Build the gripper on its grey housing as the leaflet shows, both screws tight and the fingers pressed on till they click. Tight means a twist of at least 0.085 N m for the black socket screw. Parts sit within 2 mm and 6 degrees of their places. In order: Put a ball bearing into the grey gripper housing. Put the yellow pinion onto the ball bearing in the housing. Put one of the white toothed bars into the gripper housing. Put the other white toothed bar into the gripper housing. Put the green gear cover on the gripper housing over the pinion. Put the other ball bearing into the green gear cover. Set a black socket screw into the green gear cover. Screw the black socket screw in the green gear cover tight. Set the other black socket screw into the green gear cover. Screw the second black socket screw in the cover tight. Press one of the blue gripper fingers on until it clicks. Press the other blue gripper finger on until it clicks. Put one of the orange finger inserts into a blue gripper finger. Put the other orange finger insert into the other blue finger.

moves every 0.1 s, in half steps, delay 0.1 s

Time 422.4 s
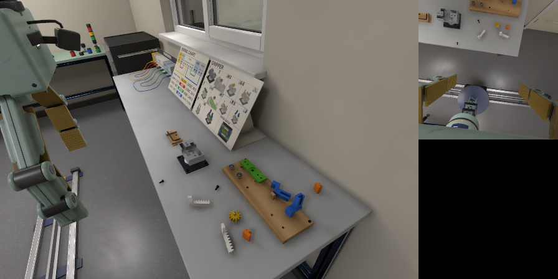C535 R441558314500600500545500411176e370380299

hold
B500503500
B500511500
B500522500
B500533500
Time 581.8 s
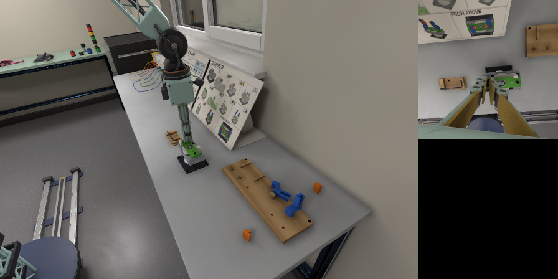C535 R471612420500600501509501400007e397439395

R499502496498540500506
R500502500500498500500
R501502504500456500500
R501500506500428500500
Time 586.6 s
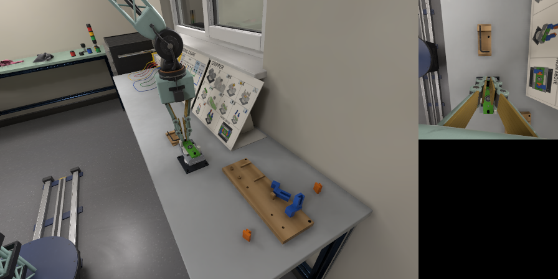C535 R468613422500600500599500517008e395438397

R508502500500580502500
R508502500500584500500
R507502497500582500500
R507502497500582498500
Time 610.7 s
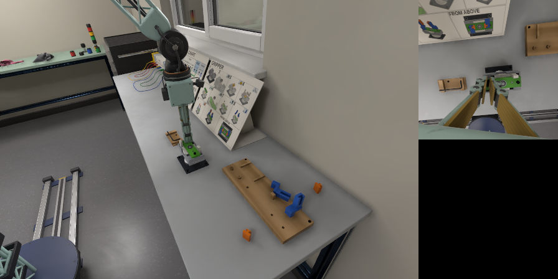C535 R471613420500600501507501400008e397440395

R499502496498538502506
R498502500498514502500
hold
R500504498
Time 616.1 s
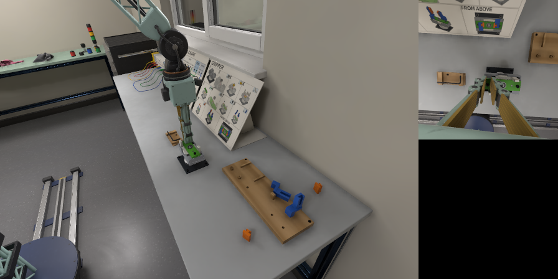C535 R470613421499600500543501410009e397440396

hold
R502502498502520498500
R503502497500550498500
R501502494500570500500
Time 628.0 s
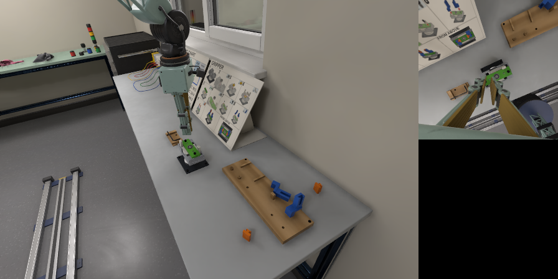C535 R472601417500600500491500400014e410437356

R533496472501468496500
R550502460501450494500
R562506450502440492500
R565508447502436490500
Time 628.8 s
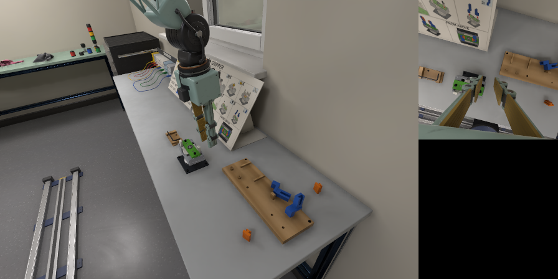C535 R495603398507599507564500423037e421437342

R555506455506446493500
R555508455505448495500
R553508456507448495500
R555508455507448495500
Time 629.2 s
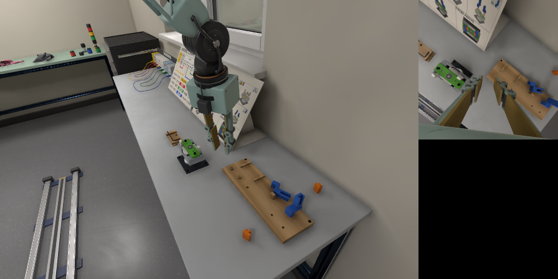C535 R507605389506599514589501455037e429439333

R557506455507448495500
R557506455509448498500
R559508454509446498500
R562508452509442498500
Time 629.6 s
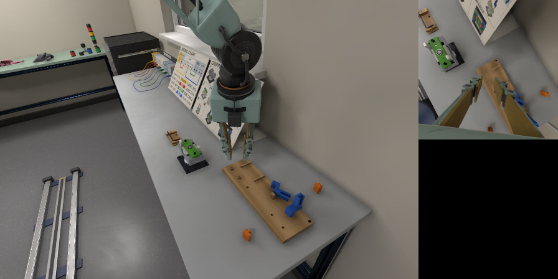C535 R519606379501598521600500493037e439445323

R566508451510438500500
R569512448510436502500
R571512446510436502500
R570510450510438502500
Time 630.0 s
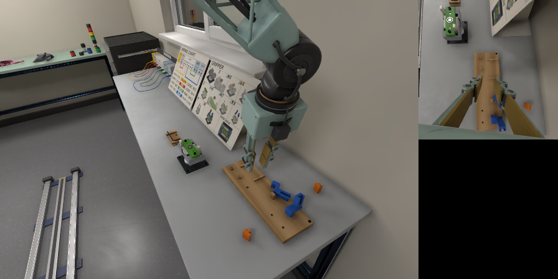C535 R533608368489596524592501539037e451459313

R568512453509442504500
R563512457507444504500
R553518463505450503500
R546524467505458503500
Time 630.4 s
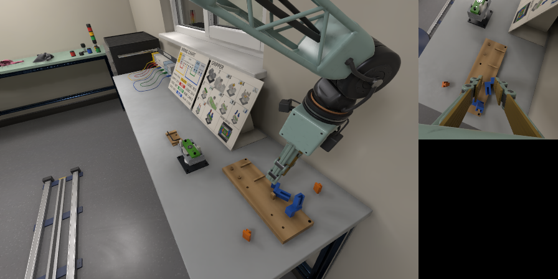C535 R546609358476595522568500573037e462484307

R529534480503474503500
R512536492502490500500
R500526500
R500516500
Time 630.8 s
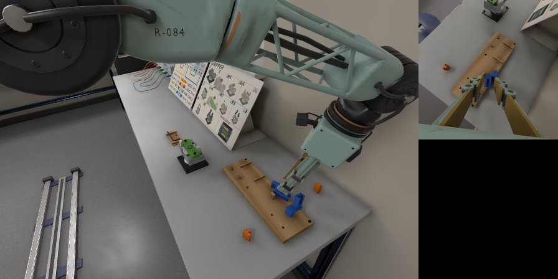C535 R550616356472594520559500581037e466500306

hold
hold
hold
R500508500500500500492
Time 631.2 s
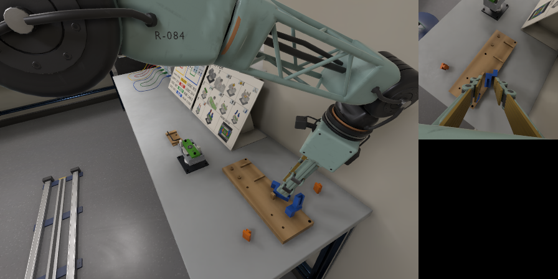C535 R550617355473594521559500581037e466499306

R502516500500498500500
R502528500
R502530500
R500530500
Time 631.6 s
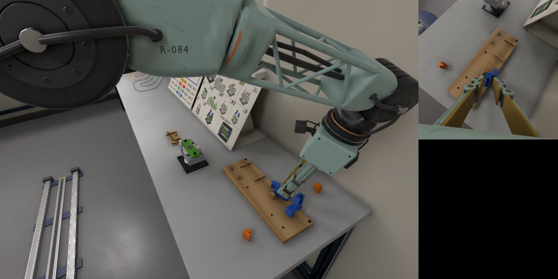C535 R550621356472594520558500581029e467504306

R500524500
R500514500
R502508500498500498500
hold
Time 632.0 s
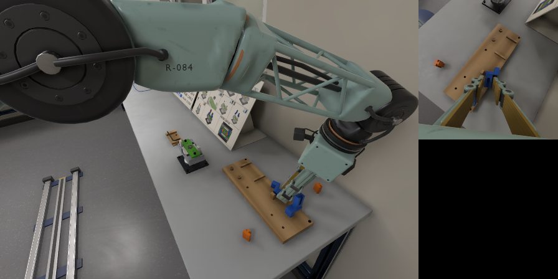C535 R550625355472594520558500581029e467506307

hold
R500500500
hold
R500500500500500500484
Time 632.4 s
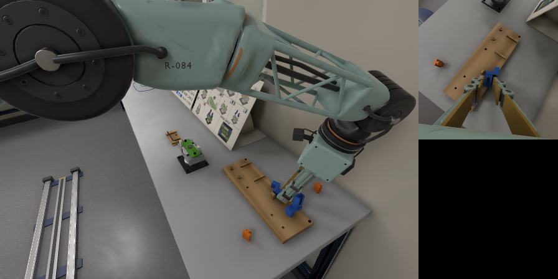C535 R550625356473594520558500581029e467506307

hold
hold
hold
hold
hold
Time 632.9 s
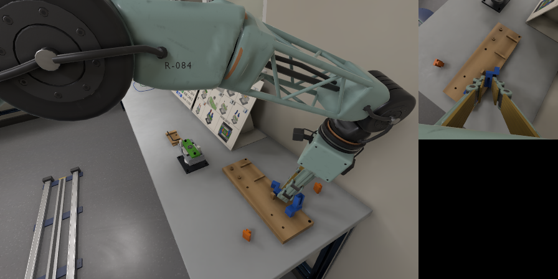C535 R550625356473594520558500581021e467506307

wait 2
R500494500
R500484500
R500466500
R500448500
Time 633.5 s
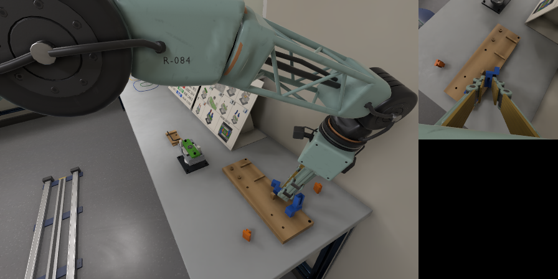C535 R550622356473594520559500581021e466503307

R500424500
R500404500
R498394500
R495398503498500502500
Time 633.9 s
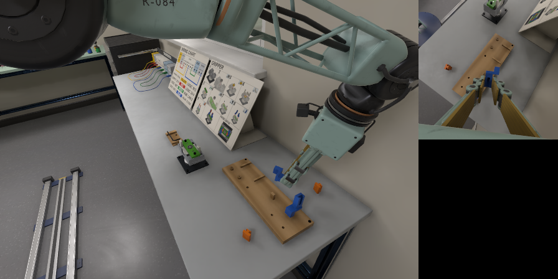C535 R550603356474594520559499581021e464490306

R485422511495502495500
R471448518490504490500
R462464522485506482500
R453476528480508477500
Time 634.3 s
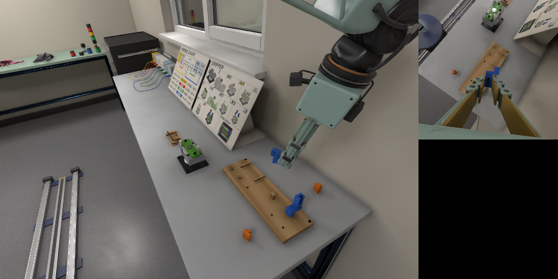C535 R544590360483597514562499578021e456469310

R443486535475508472500
R438494540472510469500
R433496543470510469500
R428496546468512468500
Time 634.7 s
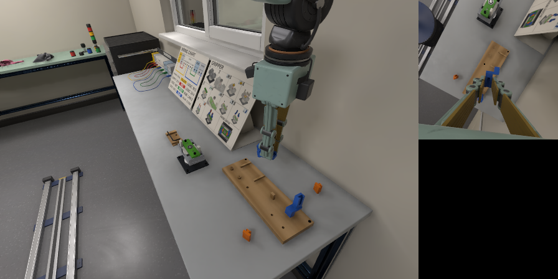C535 R533589367502600500567499574021e439445322

R426500549466512468500
R425500551464512468500
R427502552462512469500
R427502552462514469500
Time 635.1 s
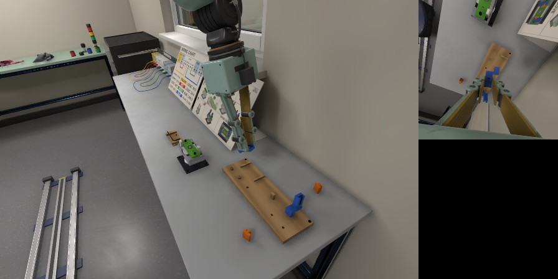C535 R517589377523595477573499568021e422437341

R422506555458516468500
R418506558454516465500
R412508563451516463500
R410508564447518462500
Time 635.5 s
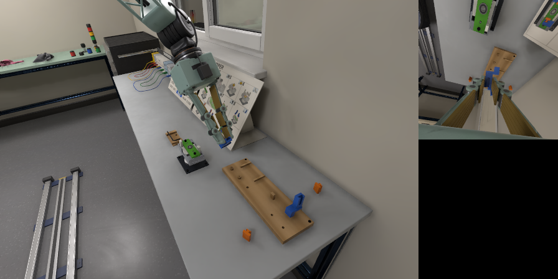C535 R500590388539577449580499560021e408447366

R417510562448516466500
R424512555451516471500
R430512548455514472500
R437518545457512474500
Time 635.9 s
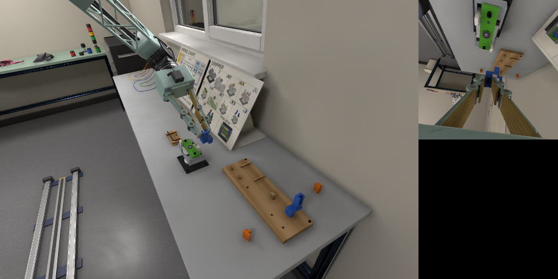C535 R484592400545548425586500551021e397474389

R442522538460512477500
R459528526469508483500
R477532511482504490500
R494528501
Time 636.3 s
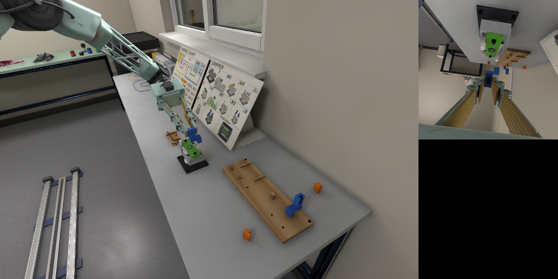C535 R475598406544527414589499546021e392499399

R500518500
R500508500500500500500
hold
hold
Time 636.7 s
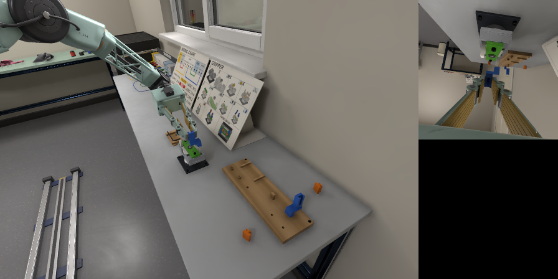C535 R475599406544526414589499546021e392502400

hold
hold
R498502500
R498504500
R500506500502498502500
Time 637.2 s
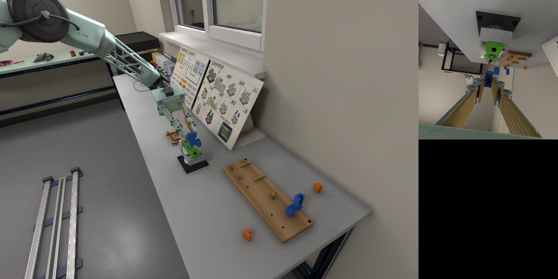C535 R475600406544526414589499546021e392502400

R500508500
R500510500
R500510500
R500510500
